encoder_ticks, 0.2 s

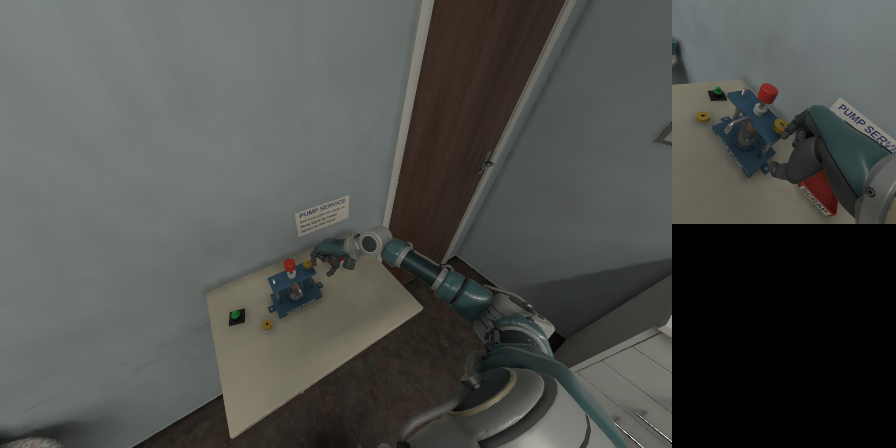R joints 14 53 -19 100 75 -46 -13, 542 -228 1046, 12 28 -95, 86 45 24, 26, tips 15 16 125, 16 71 125, 7 43 74, -10 41 66, -22 39 60. Torso joints 892. Base. Camera 124 -48 1622, 66 -37 -65, -49 -87 0
2209,2647,1828,3187,2904,1521,1896,26,15,16,125,16,71,125,7,43,74,-10,41,66,-22,39,60,892,0,0,2048

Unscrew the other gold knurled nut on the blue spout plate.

2252,2620,1807,3155,2893,1505,1893,29,15,17,125,15,78,126,7,43,74,-10,41,66,-21,39,59,891,0,0,2048
